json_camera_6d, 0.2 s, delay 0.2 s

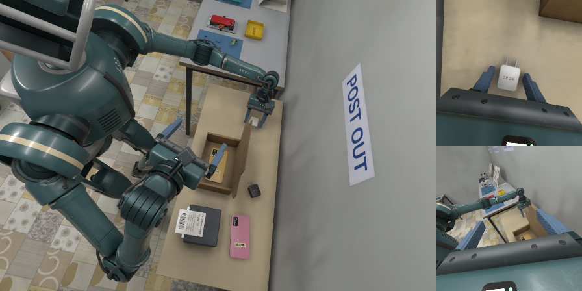R -43 -21 523, 39 -61 69, 87 49 -5, 110. L 161 -105 1024, -24 75 62, -95 -32 2, 60. Base. Camera 862, 13 -43 -89
{"right": {"position": [-0.043, -0.021, 0.523], "rotation": [0.310, -0.623, -0.718, 0.868, 0.494, -0.053], "gripper": 0.110}, "left": {"position": [0.161, -0.105, 1.024], "rotation": [-0.215, 0.581, -0.785, -0.947, -0.320, 0.022], "gripper": 0.060}, "base": [0.000, 0.000, 0.000]}

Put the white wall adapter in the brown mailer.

{"right": {"position": [-0.043, -0.021, 0.523], "rotation": [0.311, -0.623, -0.718, 0.868, 0.494, -0.053], "gripper": 0.110}, "left": {"position": [0.161, -0.106, 1.024], "rotation": [-0.214, 0.582, -0.785, -0.947, -0.320, 0.021], "gripper": 0.028}, "base": [0.000, 0.000, 0.000]}
